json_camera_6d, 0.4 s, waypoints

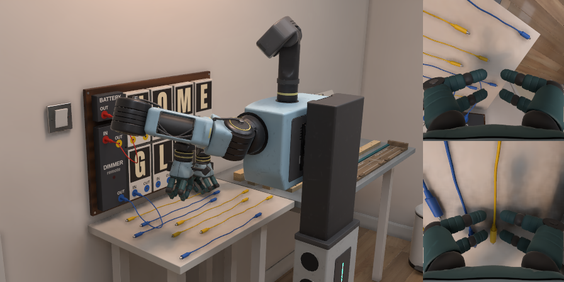R -34 214 1997, -1 97 26, -71 -19 67, 18, tips 19 -17 109, 19 17 109, -19 17 109, -19 -17 109. L -105 191 1578, -12 98 16, -23 13 -97, 18, tips 19 17 109, 19 -17 109, -19 -17 109, -19 17 109. Base. Camera 741, 1 -96 -27
{"right": {"position": [-0.034, 0.214, 1.997], "rotation": [-0.699, 0.181, -0.691, -0.715, -0.189, 0.674], "gripper": 0.018, "thumb": [0.019, -0.017, 0.109], "index": [0.019, 0.017, 0.109], "middle": [-0.019, 0.017, 0.109], "ring": [-0.019, -0.017, 0.109]}, "left": {"position": [-0.105, 0.191, 1.578], "rotation": [0.966, 0.151, -0.210, -0.229, 0.126, -0.965], "gripper": 0.018, "thumb": [0.019, 0.017, 0.109], "index": [0.019, -0.017, 0.109], "middle": [-0.019, -0.017, 0.109], "ring": [-0.019, 0.017, 0.109]}, "base": [0.000, 0.000, 0.000]}

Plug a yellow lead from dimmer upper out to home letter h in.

{"right": {"position": [-0.033, 0.226, 2.000], "rotation": [-0.699, 0.181, -0.692, -0.715, -0.191, 0.672], "gripper": 0.017, "thumb": [0.019, -0.015, 0.109], "index": [0.019, 0.014, 0.109], "middle": [-0.019, 0.015, 0.109], "ring": [-0.019, -0.014, 0.109]}, "left": {"position": [-0.105, 0.191, 1.577], "rotation": [0.966, 0.151, -0.209, -0.229, 0.125, -0.965], "gripper": 0.018, "thumb": [0.019, 0.017, 0.110], "index": [0.019, -0.018, 0.109], "middle": [-0.019, -0.017, 0.109], "ring": [-0.019, 0.018, 0.109]}, "base": [0.000, 0.000, 0.000]}
